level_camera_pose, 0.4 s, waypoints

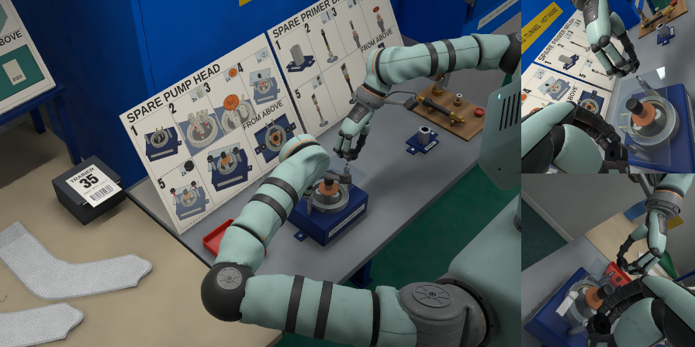R 172 1009 1053, 0 100 0, -78 0 -62, 20, tips 13 22 104, 20 55 105, 5 55 105. L 69 1009 948, 0 100 0, 0 0 -100, 19, tips 13 -22 104, 20 -53 105, 5 -55 105. Base. Camera 1160, -2 71 70, 100 3 0
R543752513500600500422500438020t500500500i500500500m500500500 L517752487500600500500500400019t500500500i500500500m500500500 B500500500

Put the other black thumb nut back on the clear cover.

R541753511500600500422500437006t501513496i499492498m501494498 L519753490500600500500500400005t501489497i499506498m500505499
